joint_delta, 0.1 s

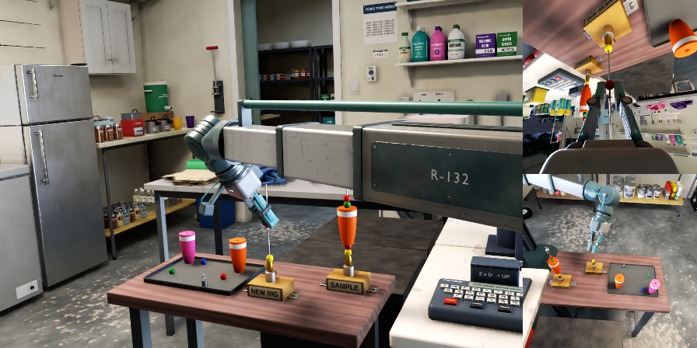R joints 27 91 144 144 -35 -93 92, 652 -450 951, -29 -50 -82, 86 -50 0, 13. Torso joints 636. Camera 169 520 1229, 45 -88 -16, -89 -45 -5

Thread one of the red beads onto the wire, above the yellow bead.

R500462500500502532522496
